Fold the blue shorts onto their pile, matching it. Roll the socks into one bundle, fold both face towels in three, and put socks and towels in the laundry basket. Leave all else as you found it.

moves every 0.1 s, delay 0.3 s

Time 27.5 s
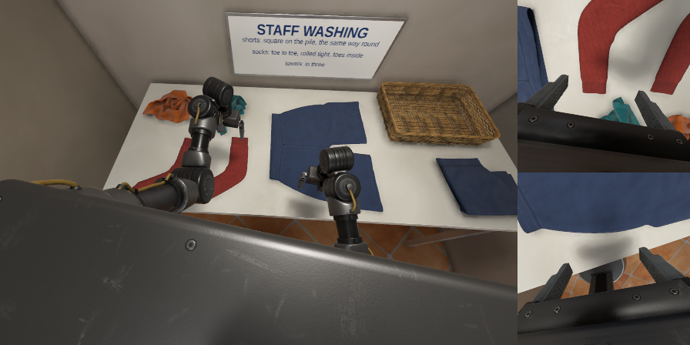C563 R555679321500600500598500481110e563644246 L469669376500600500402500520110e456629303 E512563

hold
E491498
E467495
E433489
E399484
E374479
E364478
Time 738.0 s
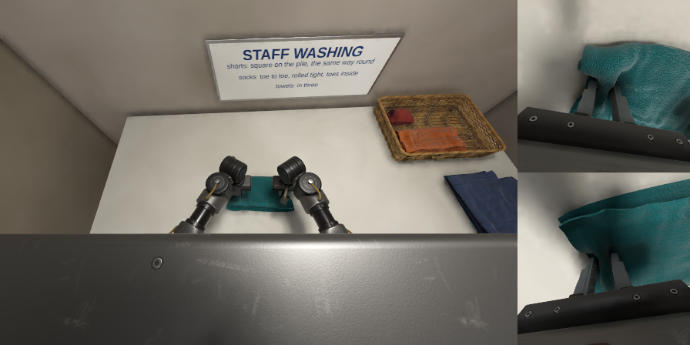C563 R528706327499600500400499501024e560645257 L481706327500600500600500500024e446644258 E500563

R498503500 L503504499
R498503500499500500493 L503504500500500500493
R497503500
R498503500500500500495 L502504500499500500494
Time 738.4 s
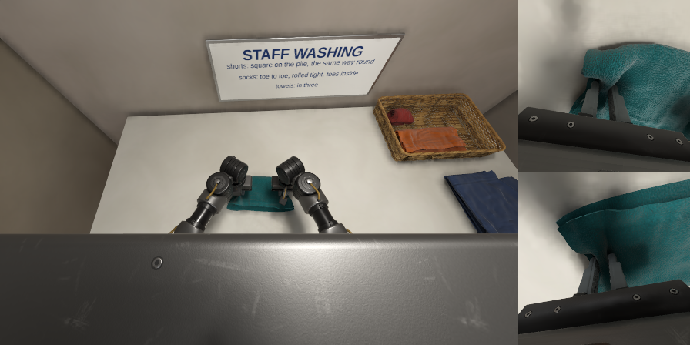C563 R527706327499600500400499501017e560645257 L481706327500600500600500500017e447644258 E500563

R498503500
hold
L500503500500500500500
R500504500499500500495 L500503500500500500495
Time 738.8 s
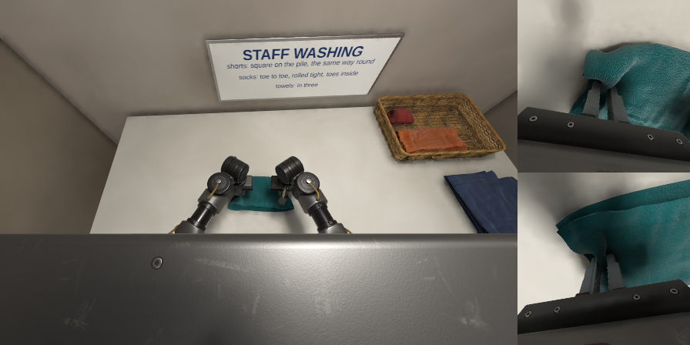C563 R527706327499600500400499501013e560645257 L482706327500600500600500500013e447644259 E500563

R499504500499500500504 L500504500500500500504
hold
R500503500
hold
hold
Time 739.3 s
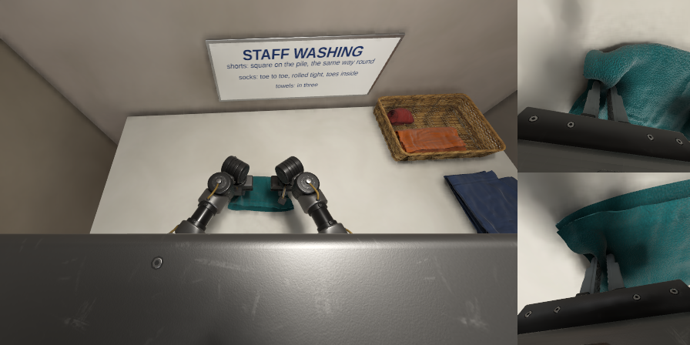C563 R527706327499600500400499501012e559644258 L482706327500600500600500500013e447644258 E500563

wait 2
R500497501501499500500 L500498500
R500491502 L500491501501500500500
R500486503502499499500 L501486501502500500500
R500484504502499499500 L500484502
R500483504 L500484502502499500500
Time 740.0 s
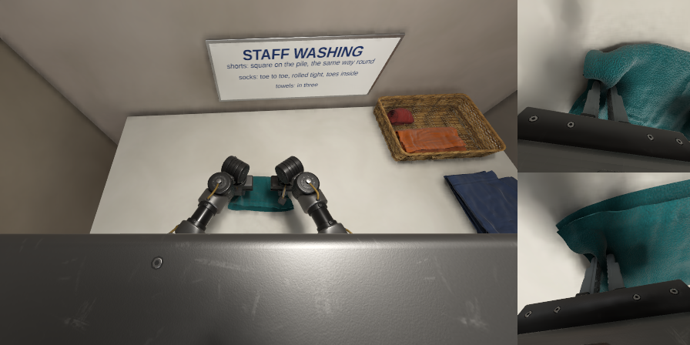C563 R527705327499600500400499500012e559645257 L482705327500600500600500500013e447644258 E500563

R501483504502499500500 L500483502
R500483505502498500500 L501484502502498500500
R501484505502498500500 L501484502
R500483506502498500500 L501483503502499500500
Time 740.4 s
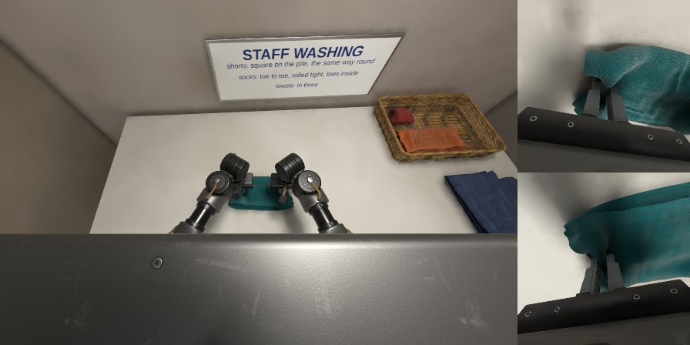C563 R527699328500600502400500499012e559644257 L482699327500600503600500501013e446644257 E500563

R501483506502498500500 L501483503502499500500
R500483506502498500500 L501483503502498500500
R501483506502498499500 L501483503502498500500
R501483507502497499500 L501483504502498500500
